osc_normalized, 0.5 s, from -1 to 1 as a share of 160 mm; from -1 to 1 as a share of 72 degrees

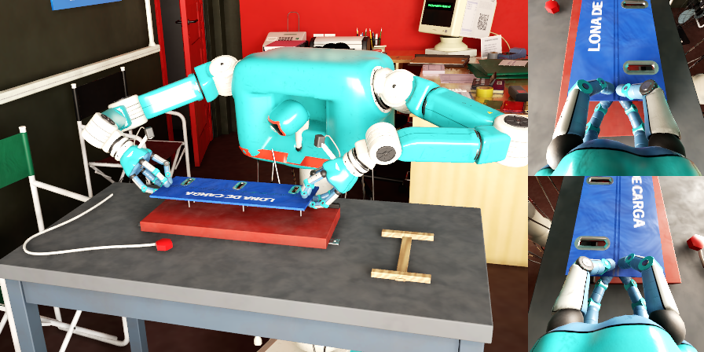R 471 -160 71, -22 75 -62, 81 -22 -55, 12, tips 0 -11 120, 13 0 121, 0 15 122, -15 0 122. L 377 192 73, 20 -75 -64, -57 -62 55, 11, tips 0 10 118, 12 0 119, 0 -15 121, -16 0 121. Base. Camera 1443 812 578, -77 -54 -34, -56 83 -4

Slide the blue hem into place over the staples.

[0.000, 0.000, 0.000, 0.000, 0.000, 0.000, 1.00, 0.000, 0.000, 0.000, 0.000, 0.000, 0.000, 0.000, 0.000, 0.000, 0.000, 0.000, 0.000, -0.004, 0.010, -0.005, 0.000, 0.000, 0.000, 1.00, 0.000, 0.000, 0.000, 0.002, -0.006, 0.002, -0.006, 0.007, -0.006, 0.002, -0.006, -0.006, 0.000, 0.000, 0.000]
